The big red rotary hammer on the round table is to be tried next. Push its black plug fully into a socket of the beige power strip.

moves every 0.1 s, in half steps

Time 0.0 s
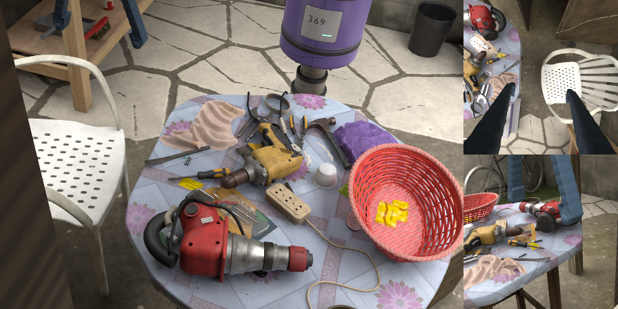C544 R434689551501600500404501528190e514540608

R501496502
R499500502
R499510502e500514500
R500524500e500528500
R502536501e500538500
R501544502e498542499
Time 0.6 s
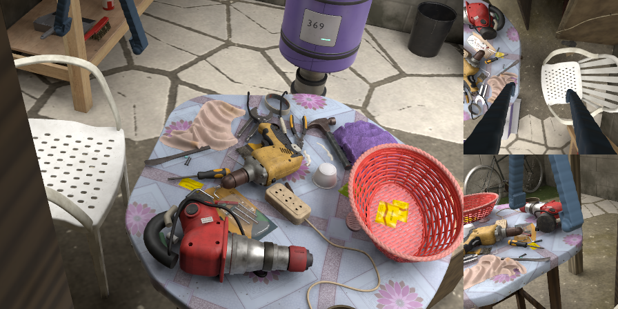C544 R434695550501600500404501528190e514545608

R501546502e498544499
R499544502e498542499
R500536500e500538500
R499530502e502536501
R501530502e502538501
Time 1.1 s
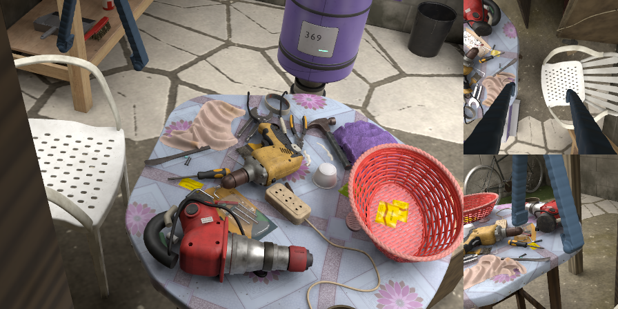C544 R434707551501600500404501528190e514557608

R501538502e500542500
R500540500e500542500
R500540500e500542500
R501536502e500540500
R501534502e500538500
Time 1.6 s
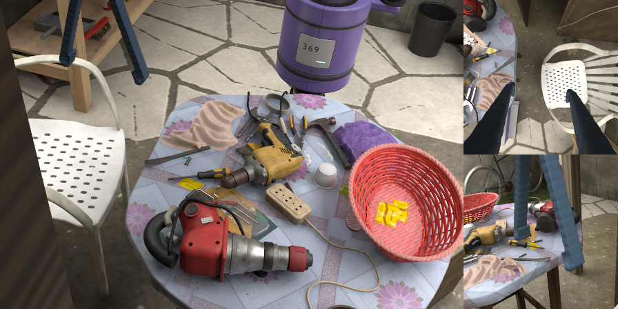C544 R434719551501600500404501528190e514568608

R499534502e500538500
R500534500e500538500
R500526500e501536502
R501510502e503522503
R501500502
